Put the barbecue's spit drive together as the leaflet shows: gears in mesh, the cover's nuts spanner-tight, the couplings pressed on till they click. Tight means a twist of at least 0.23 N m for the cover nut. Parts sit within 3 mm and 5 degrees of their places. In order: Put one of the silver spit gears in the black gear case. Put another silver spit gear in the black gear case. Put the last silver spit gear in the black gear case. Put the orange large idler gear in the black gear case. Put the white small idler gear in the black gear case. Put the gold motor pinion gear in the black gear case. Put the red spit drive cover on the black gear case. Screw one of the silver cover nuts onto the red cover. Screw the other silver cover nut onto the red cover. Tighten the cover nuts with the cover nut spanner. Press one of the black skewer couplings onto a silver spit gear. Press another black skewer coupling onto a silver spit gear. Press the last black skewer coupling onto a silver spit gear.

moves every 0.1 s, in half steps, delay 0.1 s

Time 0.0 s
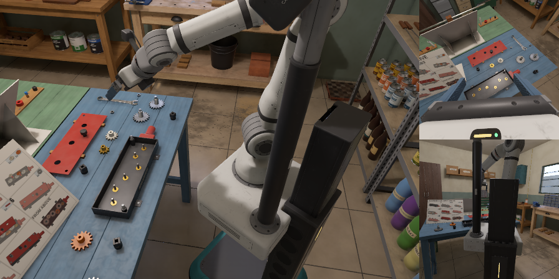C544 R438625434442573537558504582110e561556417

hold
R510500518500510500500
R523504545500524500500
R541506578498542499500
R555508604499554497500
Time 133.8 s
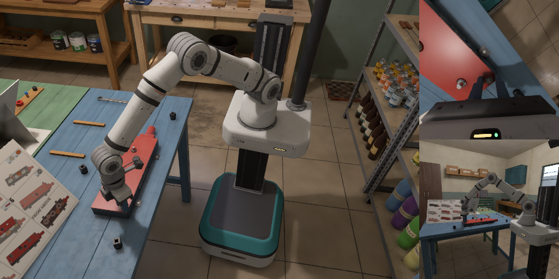C544 R430714390500600500582500442027e487597435

R502500501500382500500
R500500500500382500500
R499498502500384500500
R500498500500384500500
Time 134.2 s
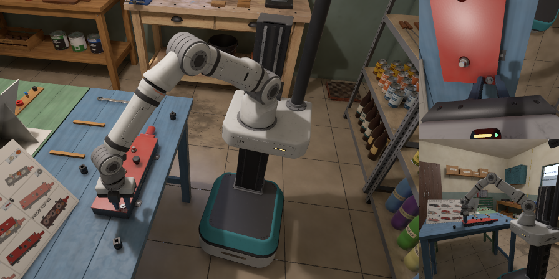C544 R430714390500600500598500519027e487597435

R500500500500384500500
R500500500500384500500
R500500500498384499500
R500498500498384499500
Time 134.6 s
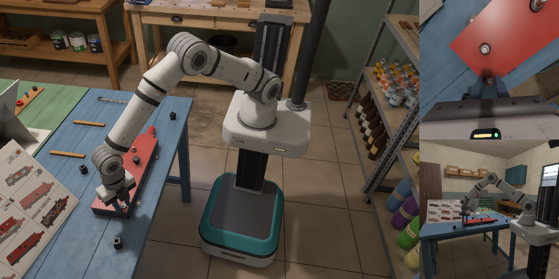C544 R430713389500600500554500584027e487597435

R500500500500400500500
R500500500500442500500
R502500501500480500500
R499498502500498500500
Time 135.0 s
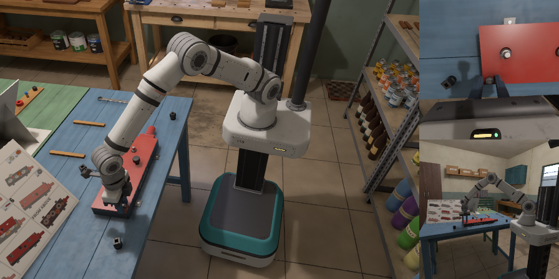C544 R430714390500600500511500599027e487597435

hold
R500500500500500500482
hold
hold
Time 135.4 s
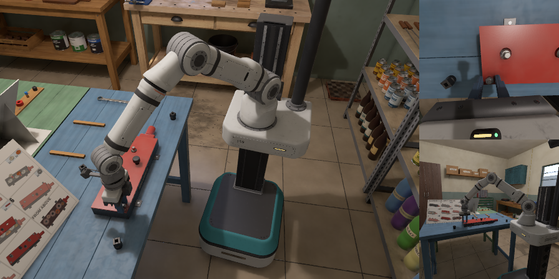C544 R430713390500600500511500599019e487597435

hold
R501500498500504500500
R501500498500536500500
R501500498500580500500
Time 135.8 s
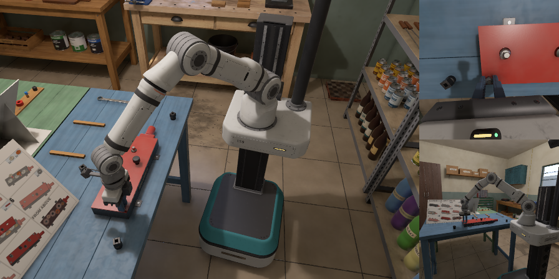C544 R430713390500600500519500598016e487597435

R501500498500608500500
R501500498500616500500
R499500497500618500500
R499500497502618501500
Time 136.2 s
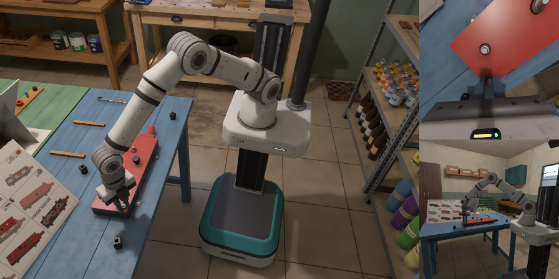C544 R430714390500600500582500558016e487597436

R499500497502618501500
R499500497500618500500
R499500497499618502500
R498500496499618502500
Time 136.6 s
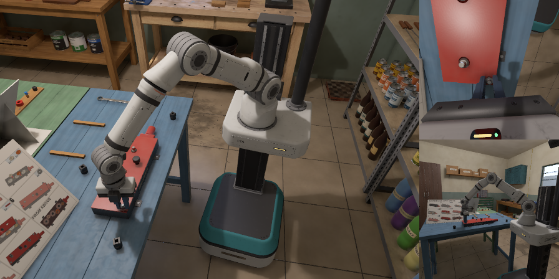C544 R430714390500600500598500481016e487597435

R498500496500618500500
R498500496500618500500
R497500498501618503500
R497500498501618503500
